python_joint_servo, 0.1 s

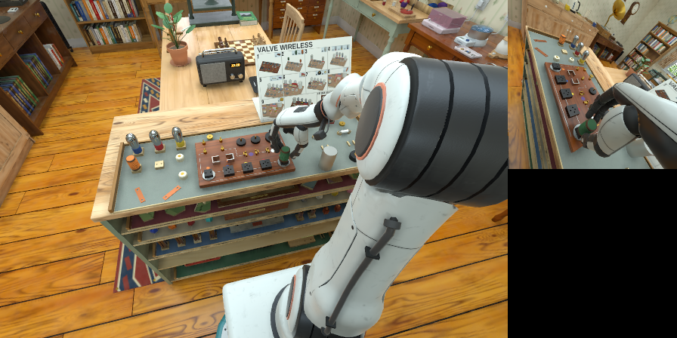R joints 28 4 120 32 60 -113, 531 -94 96, 1 3 -100, 77 63 3, 35, tips 21 38 177, 34 94 179, 9 94 178, -14 58 86, -31 56 78. Torso joints 461. Base. Camera 15 138 673, 62 -14 -77, -23 -97 0
arm.servo_j([0.492, 0.077, 2.090, 0.566, 1.043, -1.976])
arm.gripper.move(0.035)
arm.move_thumb(0.021, 0.038, 0.177)
arm.move_index(0.034, 0.094, 0.179)
arm.move_middle(0.009, 0.094, 0.178)
arm.move_ring(-0.014, 0.058, 0.086)
arm.move_little(-0.031, 0.056, 0.078)
torso.move(0.461)
base.move(0.000, 0.000, 0.000)

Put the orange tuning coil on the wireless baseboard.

arm.servo_j([0.492, 0.064, 2.082, 0.549, 1.059, -1.961])
arm.move_ring(-0.014, 0.058, 0.089)
arm.move_little(-0.030, 0.055, 0.084)
